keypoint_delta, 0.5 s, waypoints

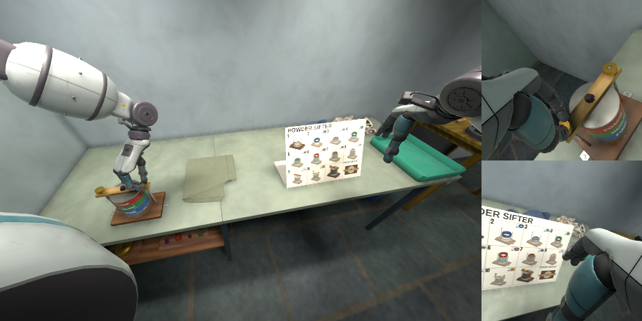R 475 331 415, 0 100 0, 42 0 91, 119, tips 21 -14 152, 30 130 154, 6 130 155. L -382 486 385, 1 100 0, 24 0 97, 7, tips 20 -47 151, 29 -73 153, 6 -76 154. Base. Head 25 45. Camera 672, 0 70 71, 100 0 0

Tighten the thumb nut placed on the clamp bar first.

R500501500t500500500 L500503501506500538495501465t502521502i500484501m500488500 B500500500
